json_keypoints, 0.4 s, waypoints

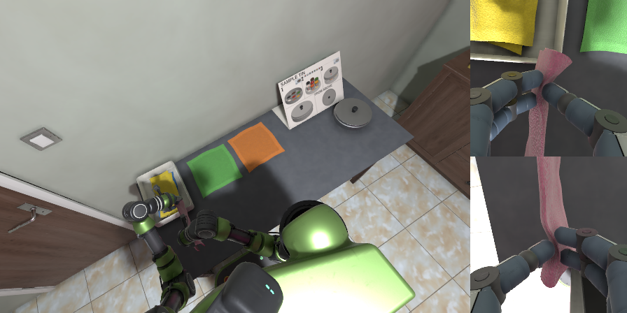R 337 102 981, 19 16 -97, -2 -99 -16, 1, tips 0 -3 142, 12 14 145, -12 17 145. L 509 98 982, 18 -15 -97, -3 -99 15, 1, tips 0 3 144, 12 -13 146, -12 -17 145. Base. Camera 72 -84 1980, 44 -15 -89, -50 -86 -10
{"right": {"points": [314.4, 83.4, 1097.0, 337.0, 112.5, 982.3, 336.7, 91.7, 978.9], "thumb": [0.0, -3.0, 142.4], "index": [11.5, 13.7, 145.5], "middle": [-11.5, 16.6, 145.1]}, "left": {"points": [487.1, 115.7, 1098.2, 508.3, 87.4, 983.0, 508.8, 107.7, 980.0], "thumb": [0.0, 2.6, 144.0], "index": [11.5, -13.1, 146.4], "middle": [-11.5, -17.1, 145.4]}, "base": [0.0, 0.0, 0.000]}

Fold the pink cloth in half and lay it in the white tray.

{"right": {"points": [389.3, 75.2, 1107.0, 412.7, 103.0, 992.2, 412.3, 83.2, 989.1], "thumb": [0.0, 8.7, 136.0], "index": [11.5, 0.9, 140.5], "middle": [-11.5, 6.5, 141.3]}, "left": {"points": [564.3, 108.5, 1108.2, 584.0, 78.7, 993.2, 584.4, 98.4, 989.9], "thumb": [0.0, -12.7, 135.5], "index": [11.5, 2.7, 139.9], "middle": [-11.5, -5.5, 141.2]}, "base": [0.0, 0.2, 0.000]}
